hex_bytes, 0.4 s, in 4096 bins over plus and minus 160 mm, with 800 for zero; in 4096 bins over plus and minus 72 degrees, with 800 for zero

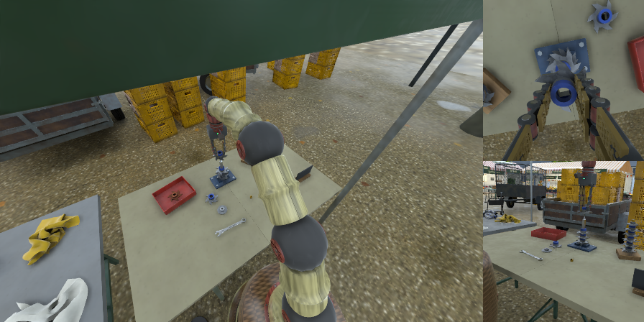R -120 619 674, -1 100 1, -91 0 -41, 32. Base. Camera 859, 0 71 70, 100 0 0

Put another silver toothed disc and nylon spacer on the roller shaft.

7FF7FC98580080180EFFF800800800
